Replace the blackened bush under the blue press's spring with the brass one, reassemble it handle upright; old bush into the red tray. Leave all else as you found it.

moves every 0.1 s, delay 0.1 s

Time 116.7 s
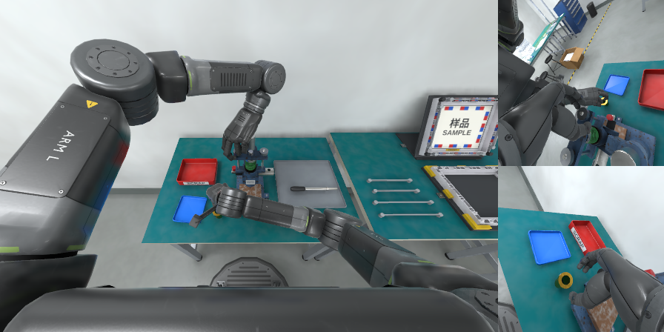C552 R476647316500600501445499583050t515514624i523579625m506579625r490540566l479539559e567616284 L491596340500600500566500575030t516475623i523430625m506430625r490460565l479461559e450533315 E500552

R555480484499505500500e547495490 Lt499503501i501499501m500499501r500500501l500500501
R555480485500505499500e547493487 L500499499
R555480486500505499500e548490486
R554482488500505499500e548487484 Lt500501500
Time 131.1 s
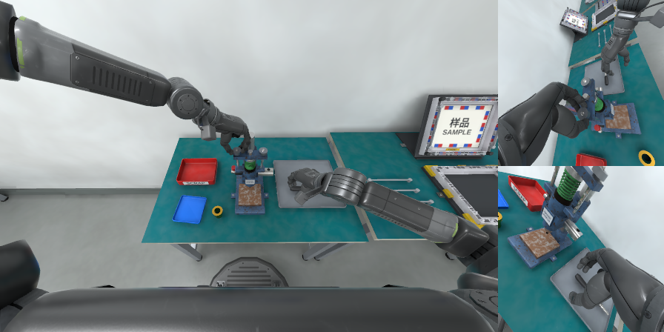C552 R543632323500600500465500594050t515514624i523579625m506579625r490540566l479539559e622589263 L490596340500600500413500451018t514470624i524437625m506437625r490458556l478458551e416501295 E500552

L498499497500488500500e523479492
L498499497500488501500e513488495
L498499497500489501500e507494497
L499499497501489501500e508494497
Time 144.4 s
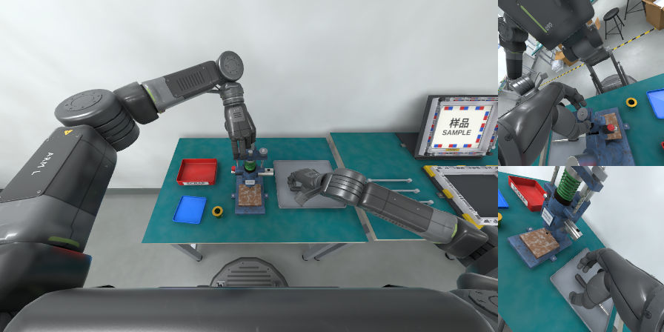C552 R543632323500600500465500594050t515514624i523579625m506579625r490540566l479539559e622590263 L491596340501600499492501600030t515475624i524431626m506431625r490460566l479461560e434548316 E500552

L498499499501563501500e544462499
L498497500501561501500e534467496
L497499500501541501500
L498498500
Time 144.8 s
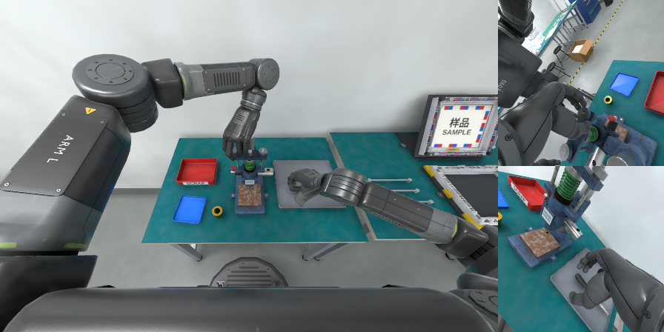C552 R543632323500600500465500594050t515514624i523579625m506579625r490540566l479539559e622590263 L490595340500600499565500576030t515475624i524431626m506431625r490460566l479461560e447536316 E500552

hold
hold
hold
hold
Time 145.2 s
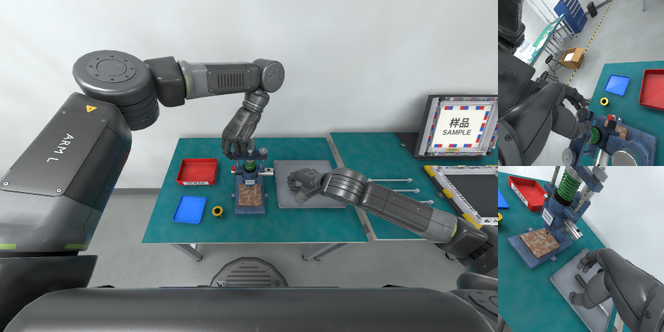C552 R543632323500600500465500594050t515514624i523579625m506579625r490540566l479539559e622590263 L490595340500600500566500575030t515475624i524431626m506431625r490460566l479461560e447536316 E500552

Lt500496500i500506500m500505500
hold
L499499499500499500500t500496500i500506500m500505500
L498499499500498500500t500501500i499502500m500505500
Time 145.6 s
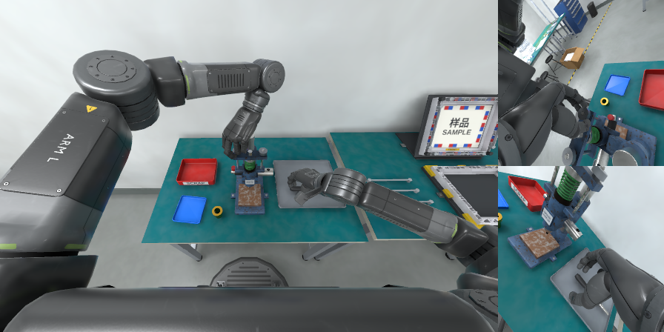C552 R543632323500600500465500594050t515514624i523579625m506579625r490540566l479539559e622590263 L490595340500600500566500575022t515473624i524435626m506435626r490460566l479461560e447536316 E500552

Lm500506500
L499499500500494500500t501489497i499508498m500505498r500500499l500500499
L499499500501474500500t502477493i499512496m499508495r500500497l500500497e494502501
L499499500501452500500t503469489i498516494m499513493
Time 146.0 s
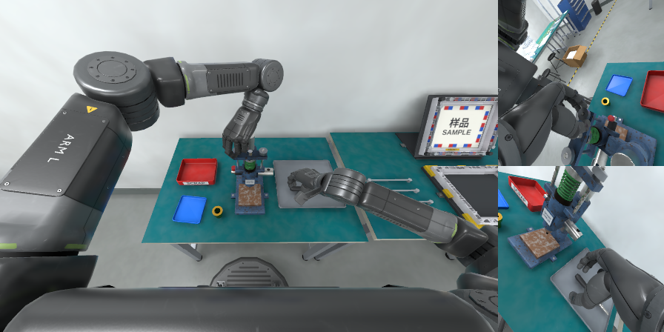C552 R543632323500600500465499594050t515514624i523579625m506579625r490540566l479539559e622590263 L490595340499600500553500584019t514472624i524437626m506437625r490460565l479461559e446537316 E500552

L498499500500440499500t504473490m499512494r500500497l501500497e470503501
L498499499500438499500t505473489m499513494r500500497l501499498
L498498499500437500500t506472489i497516494l501499498e450497493
L498499499500437500500r500500497l500500498
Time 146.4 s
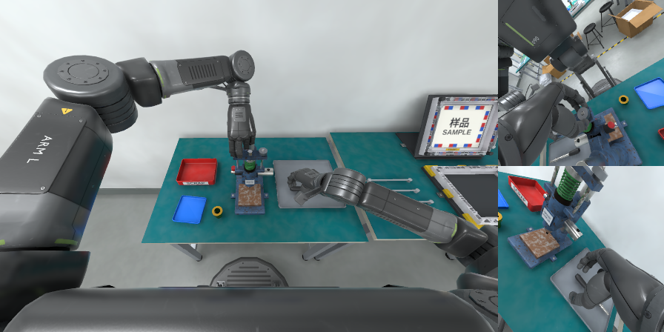C552 R543632323500600500465500594050t515514624i523579625m506579625r490540566l479539559e622590263 L490595340499600500470500595018t513470624i525437626m505438625r490460561l479460555e430537315 E500552

L498499499500437499500l500500498e443489483
L498498498501437499500r500499497l500500498
L498499498501437500500e452476474
L498499498500438500500r500499498l500499498
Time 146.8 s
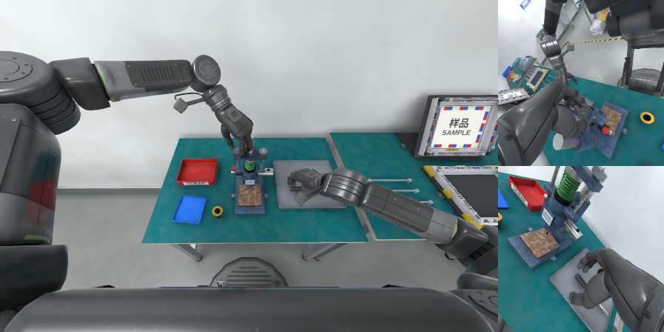C552 R543633323500600500465500594050t515514624i523579625m506579625r490540566l479539559e622590263 L490596340499600500407499537018t513470624i525437626m505438625r490460558l478460553e410531307 E500552

L498499498500443499500e481457474
L499499498501448499500
L499499497501457500500t507472489i496517494r500499499l500499499
L499498497501471500500
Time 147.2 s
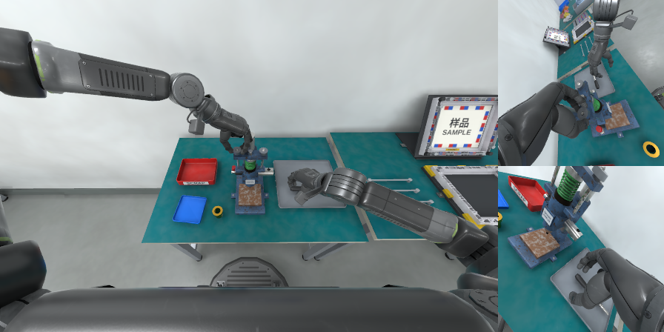C552 R544632323500600500465500594050t515514624i523579625m506579625r490540566l479539559e623590263 L490595340500600500406500465018t513470624i524437626m505438625r490459557l478459551e409511298 E500552

L499499498500482500500
L499499498500487500500r499498499
L499499498501488500500
L499499498501488501500e523479492
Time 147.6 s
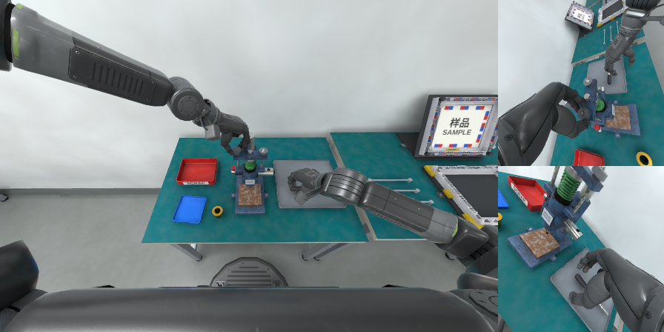C552 R543632323500600500465500594050t515514624i523579625m506579625r490540566l479539559e622590263 L490595340501600500416500445018t515470624i523436626m505438625r490457556l478458551e419498293 E500552

L499499497500488501500e512489495
L499499497500488500500e507494497
L499499497500488500500e507494497
L499499497500487500500
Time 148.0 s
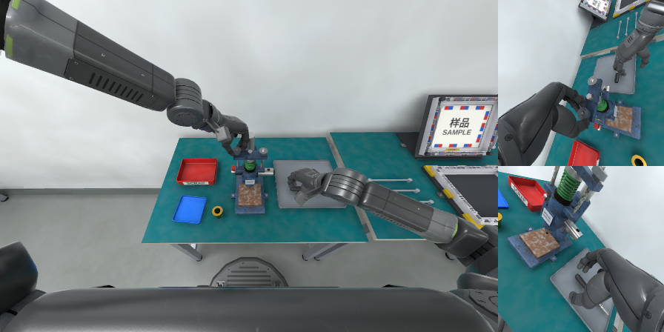C552 R543632323500600500465500594050t515514624i523579625m506579625r490540566l479539559e622590263 L490595340500600500426500433018t515470624i523436626m505438625r489457556l478458551e422495292 E500552

L499499497500482501500e490509505
L499499497500471501500
L499499498500461500500
L500499498501454500500t504472489i498519493e524500509
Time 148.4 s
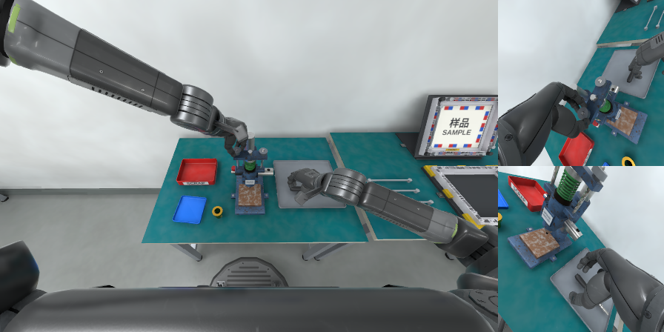C552 R543632323500600500465500594050t515514624i523579625m506579625r490540566l479539559e622590263 L490595340500600499459499409018t516470624i523436626m505438625r489457556l478458551e422499294 E500552

L500499498501447501500e532506514
L501499499501442501500e526524525
L501499499500439500500e520544534
L500499499500437500500e528542531
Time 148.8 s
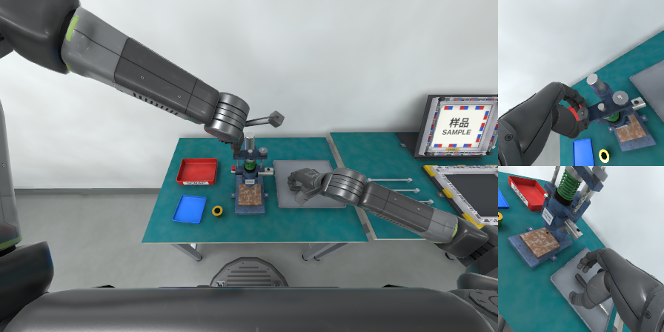C552 R543632323500600500465499594050t515514624i523579625m506579625r490540566l479539559e622590263 L490595340501600501536500407018t514470624i524437626m505438625r489457556l478458551e431507304 E500552

L499499499499437501500
L500498499499437501500
L500499499500437501500e539513506
L500499499500448501500
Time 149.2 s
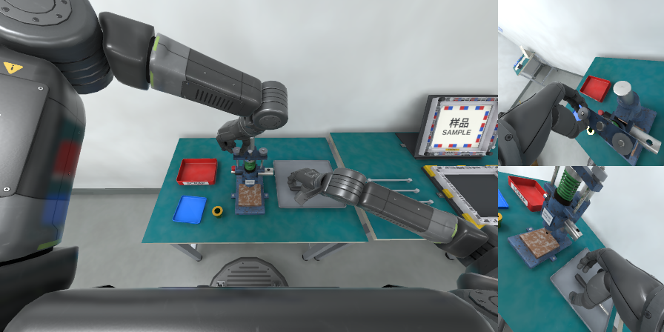C552 R543632323500600500465500594050t515514624i523579625m506579625r490540566l479539559e622590263 L490595340500600500595500469017t514470624i524437626m505438625r489457556l478458551e446516310 E500552

L499498499500471500500
hold
hold
hold
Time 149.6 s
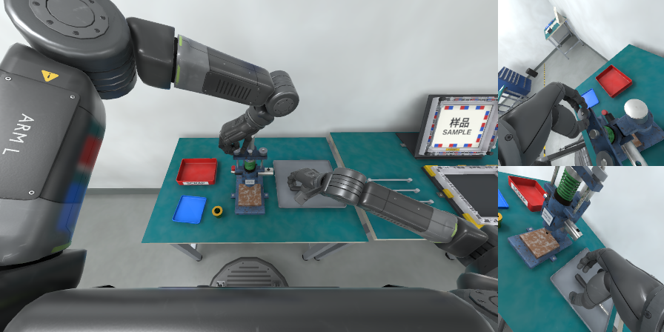C552 R543632323500600500465500594050t515514624i523579625m506579625r490540566l479539559e622590263 L490595340500600500600500494018t514470624i524437626m505438625r489457556l478458551e449518310 E500552

Lt503484495i498510497m501507497
L499499499500501500500t500498500i500501500m500501500
L499499499500502500500t500501500i500499500m500499500
L500499499500506500500t500501500i500499500m499499500
L499499499500525500500t500501499i500498499m500498499e492490496
L499499499500547500500t500502500i500498500m500498500
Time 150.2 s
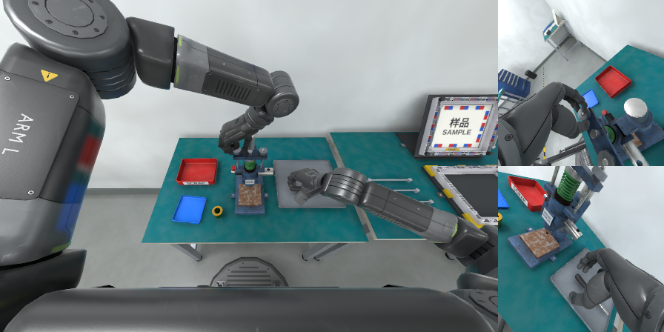C552 R543632323500600500465500594050t515514624i523579625m506579625r490540566l479539559e622590263 L490595340500600500599500486022t514472624i525435626m505436625r489457556l478458551e448516310 E500552

L498499499500560500500t500504500i499495499m500495500r500501502l500501501
L498499498499563500500t501503500i499496500m501494500r500502506l501502505e454496496
L498499498500562500500i499498500m501496500r500501504l500501503
L499499499500562499500t501500500m501499500r501503504l501502505
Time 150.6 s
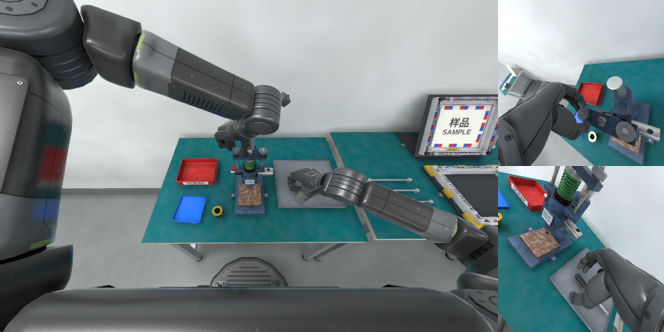C552 R543632323500600500465499594050t515514624i523579625m506579625r490540566l479539559e622590263 L490595340500600500556500417031t514476624i524430625m506430625r490459559l478460554e430514308 E500552

L499499499500562499500r501502504l501501504
L499499499500560500500t500500501e444511484
L498500500500553500500r500500502
L498499500500546499500r500500502l500500502e467508486
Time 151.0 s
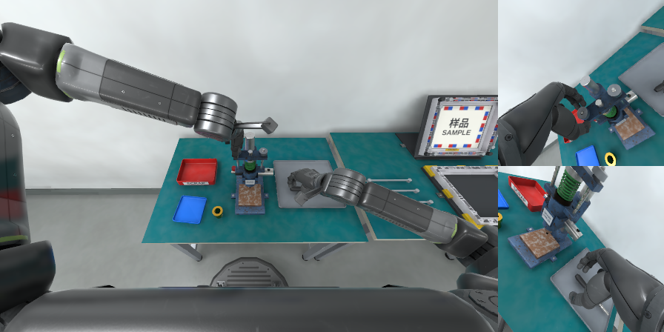C552 R543632323500600500465500594050t515514624i523579625m506579625r490540566l479539559e623590263 L491595339499600500473500404031t515476624i523430626m506430625r491461564l479461558e409518302 E500552

L498499500500541499500
L499499501500537499500r500499501
L499499501500534499500r499499501
L500499501500533499500e487525502
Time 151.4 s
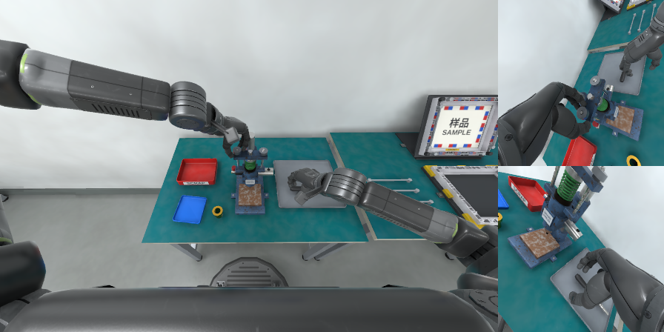C552 R543632323500600500465499594050t515514624i523579625m506579625r490540566l479539559e622590263 L490595339500600500425500434031t515476625i523430626m506430625r491460565l479461560e402521299 E500552

L500499501500534500500e486544507
L499500500500537500500e490556510
L498500500500541500500e499558512
L498500500500543500500e510548513
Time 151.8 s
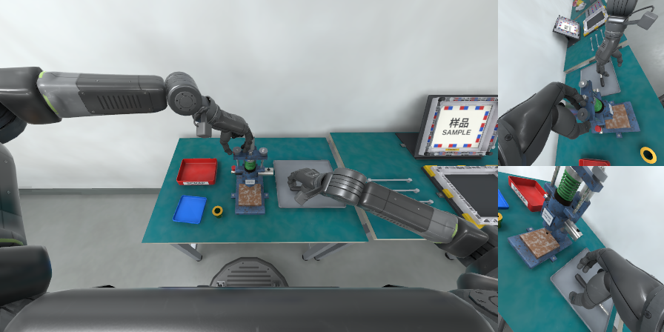C552 R543632323500600500465500594050t515514624i523579625m506579625r490540566l479539559e622590263 L490595340500600499403500478031t515476625i523430626m506430625r490460566l479461560e398541302 E500552

L499500499500548500500
L501499499501554500500
L501500499501559500500
L501499500500562500500e556503523
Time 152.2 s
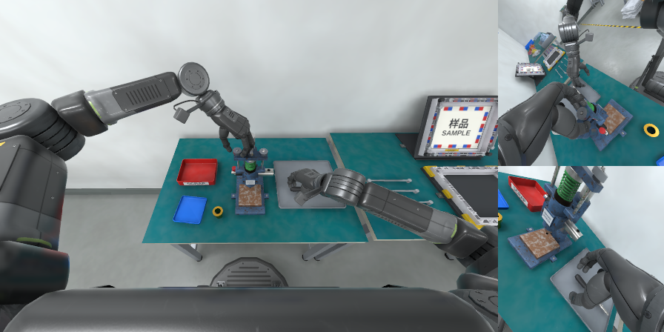C552 R543633323500600500465500594050t515514624i523579625m506579625r490540566l479539559e622590263 L490596340500600500411500546031t515476625i523431626m506430625r490460566l479461560e411552310 E500552

L500499500500564500500
L500498499501564500500e560488516
L500498498501563501500e556475510
L500498499501563501500e551464503
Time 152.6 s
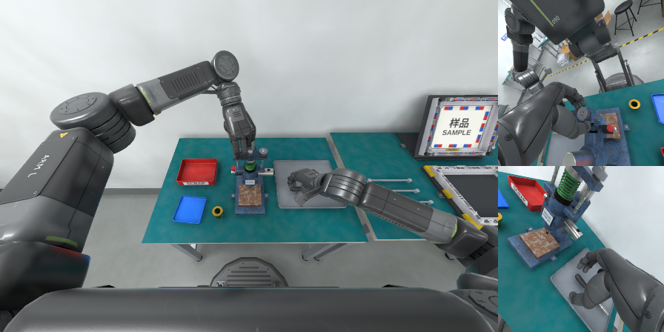C552 R543633323500600500465500594050t515514624i523579625m506579625r490540566l479539559e622590263 L490596340501600499481501598031t515476625i523431626m506430625r490460566l479461560e434547316 E500552

L499499500502562501500e544462499
L498498500501560501500e533466495
L497498500501541501500
hold
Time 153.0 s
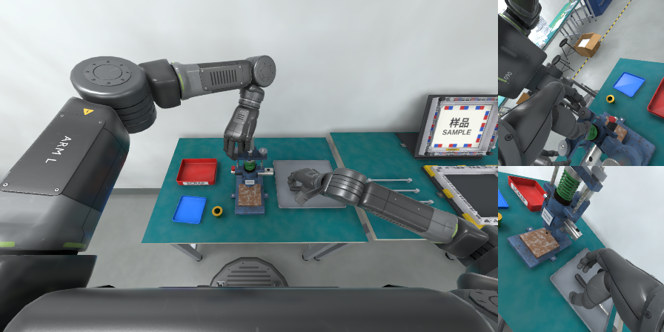C552 R543632323500600500465499594050t515514624i523579625m506579625r490540566l479539559e622590263 L490595340500600500561500579031t515476625i523431626m506430625r490460566l479461560e447535316 E500552

L498499500500503500500
hold
hold
Lt500497500i500503500m500501501
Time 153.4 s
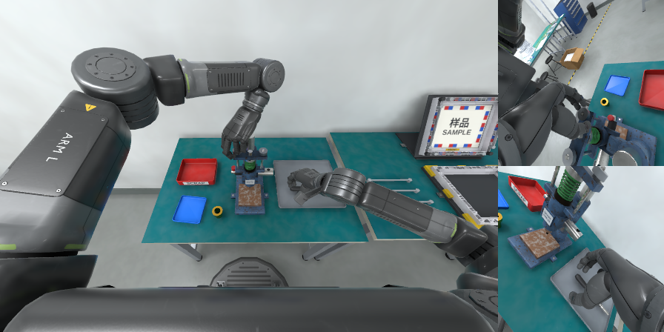C552 R543632323500600500465500594050t515514624i523579625m506579625r490540566l479539559e622590263 L490595340500600499566501575031t515476625i523431626m506430625r490460566l478461560e448535316 E500552

L500499499501499500500t500494500i500506500m500504501
L500499499501498500500t500494500i500506500m500505500
Lt500494500i500506500m500506500
L499499499500498500500t500500499i500501500m500506500
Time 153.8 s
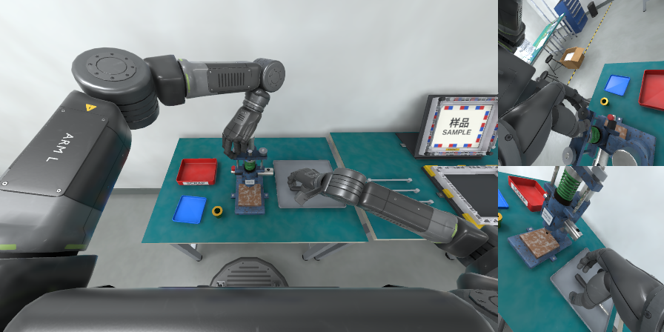C552 R543632323500600500465500594050t515514624i523579625m506579625r490540566l479539559e622590263 L491595340499600500565500576023t515472625i524435626m506434626r490460566l478461560e448535316 E500552

L499499499500494500500t501495499i500504499m500502499
L499500499500474499500t502486496i499508497m500505497r500500498l500500498e491505501
L499499499500453499500t502478494i498511497m500508496r500500497l501500497
L498499499500441500500i498511497e469504500
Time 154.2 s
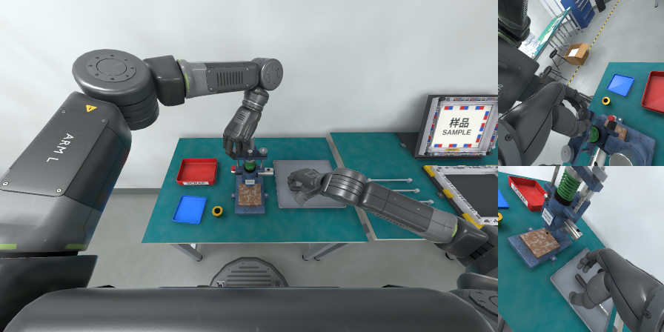C552 R543632323500600500465500594050t515514624i523579625m506579625r490540566l479539559e622590263 L490595340500600500545500589020t515471625i524436626m506436625r490460565l478461559e444537316 E500552

L498499499500438500500r500500497l501499497
L498499498500438500500t503478492i498512496m499509496r500500497e450497493
L498499498500437499500m499510496l500500498
L498499498500437500500t504477492r500499497l500500498e444488483
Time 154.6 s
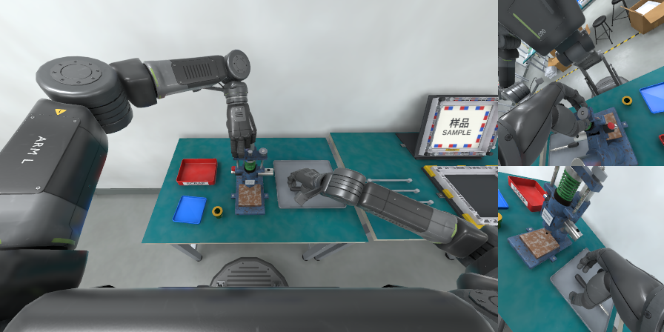C552 R543632323500600500465500594050t515514624i523579625m506579625r490540566l479539559e622590263 L490595340499600500459500591019t514471624i524437626m506436625r490460561l479460555e425536313 E500552

L499499498500438500500l500500498
L499499498500438500500e454476475
L499499498501438499500r500499498l500499498
L500499498501442500500e482455474
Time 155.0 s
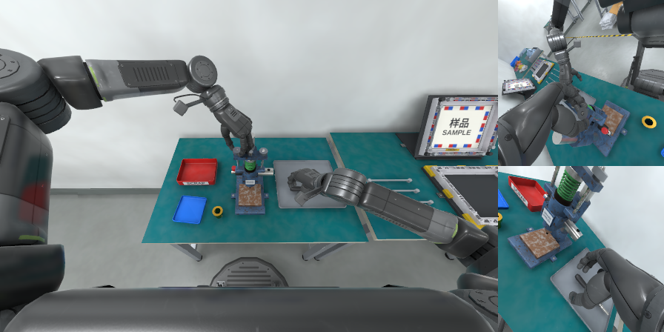C552 R544632323500600500465500594050t515514624i523579625m506579625r490540566l479539559e623590263 L490595340499600499403499526019t514471624i524437625m506436625r490459559l478460553e407527304 E500552

L500499498501448500500
L500499498501458500500t505477493r500499498l500499499e525438479
L500499498500473499500
L500499499500483500500
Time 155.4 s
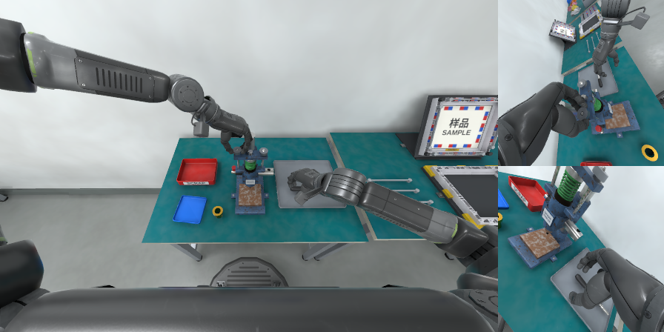C552 R543632323500600500465500594050t515514624i523579625m506579625r490540566l479539559e623590263 L491595340500600500409500459019t513471624i524437625m506436625r490458556l478458552e412506296 E500552

L500499499500487501500
L499499499501488501500
L499499498501488501500e520482493
L499499498500488501500t505484495i498508498m500507497r500499500e510491496
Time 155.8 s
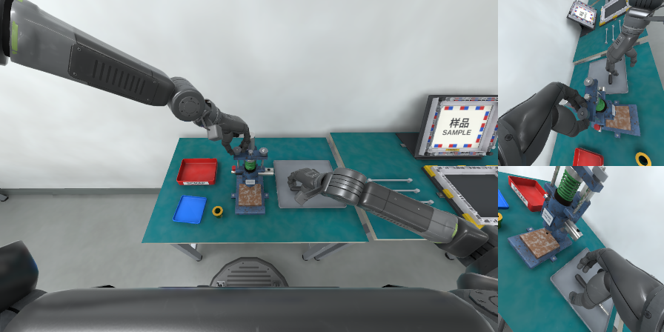C552 R543632323500600500465500594050t515514624i523579625m506579625r490540566l479539559e622590263 L490595340500600500418500443019t514470625i524437625m506436625r490458556l478458551e422496292 E500552

L499499499500488500500t505483495m500508497e506495498
L499499499500488500500t505481494i498510497m500509496e507495498
L500499498500487500500t504479493i498512496m500510496e501500500
L500500498500480500500t504478493e490510505
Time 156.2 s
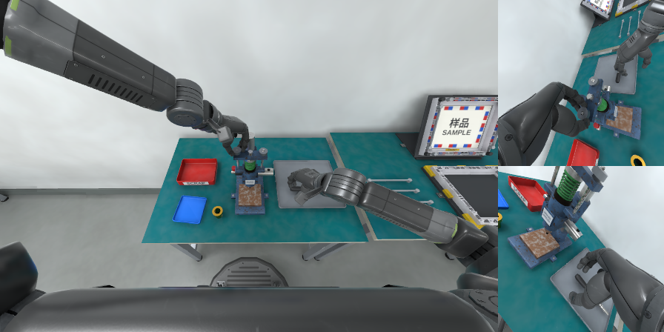C552 R543632323500600500465500594050t515514624i523579625m506579625r490540566l479539559e622590263 L490595340500600500429500430019t515470625i524436626m506436625r490457556l478458551e424495292 E500552

L500499498500469500500t504478492
L499499499500460500500
L500499499500453500500e526500509
L501499499501446500500e531507515
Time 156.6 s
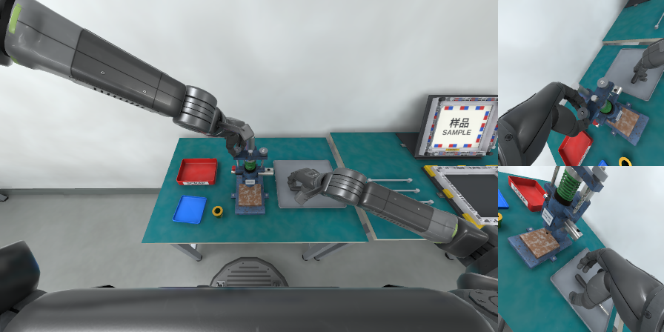C552 R544632323500600500465500594050t515514624i523579625m506579625r490540566l479539559e623590263 L491595340500600499467500406019t515470624i524436626m507435625r490457556l478458551e426498295 E500552

L501499500501441500500t503485495i499509497m499508497e525527527
L500499500500439500500t504482495i499510497m499509497e519545535
L499499500499437500500t504480494i498510497m499510496e528541530
L499499499499437500500t505478493i498511497m500511496
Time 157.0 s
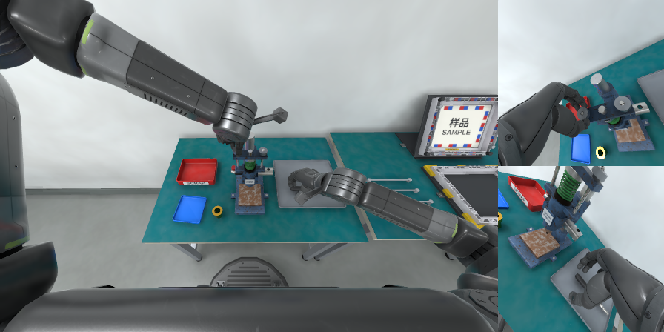C552 R543632323500600500465499594050t515514624i523579625m506579625r490540566l479539559e622590263 L491595340501600501548500412019t515470624i524437625m506436625r490457556l478458551e436511307 E500552

L500499499499437501500t503477492m500509496
L500499499499437501500e539513506
L500498499500451500500
L499495499500474500500
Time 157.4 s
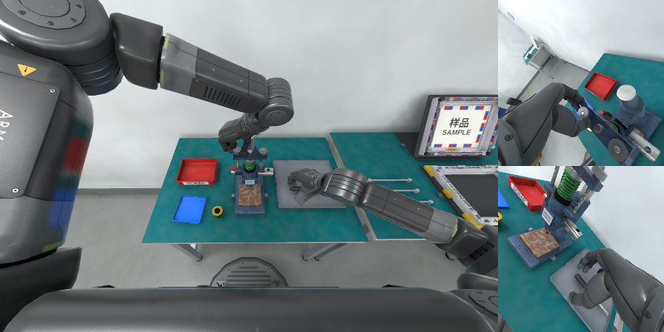C552 R543632323500600500465500594050t515514624i523579625m506579625r490540566l479539559e622590263 L490595340499600500598501481019t516470624i524436626m506436625r490457556l478458551e449517310 E500552

L498495499
Lt501482494i498511496m500509496
L499498499t501485496i498509497m500507497
hold
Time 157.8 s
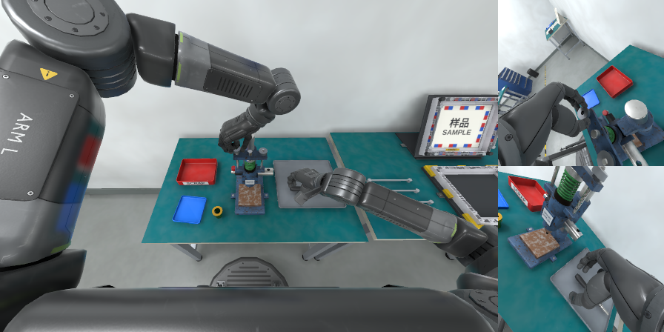C552 R543632323500600500465500594050t515514624i523579625m506579625r490540566l479539559e622590263 L490594340499600500600501494019t516470624i524436626m506436625r490457556l478458551e450517310 E500552

hold
Rt500505500i500495500m500496500 L499493499t501484495
L496486499500503499500
Rt500505500i500495500m500496500 L484484499500515499500
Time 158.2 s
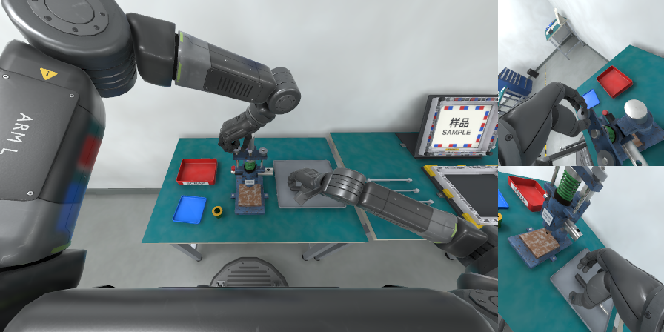C552 R543632323500600500465500594046t515516624i523577625m506577625r490540566l479539559e622590263 L491592340500600500600500494019t516471625i524437626m506436625r490457556l478458551e449515309 E500552

R497495500500503500500t500504500i500496500m501496500 L469489499500529500500e461480490
R490477507500516499500t500504500m501496500 L459500498500541500500t501483495e447482487
R483456515500530499500t500511498i500495499m500495499r500500499l500500499 L457512498500547500500t501481494i498510497m499508497e439492487
R478445520500538500500t500501500i500499500m500499500r500500501l501500500 L466532498500545500500t502479493i498511496m499509496e448507493
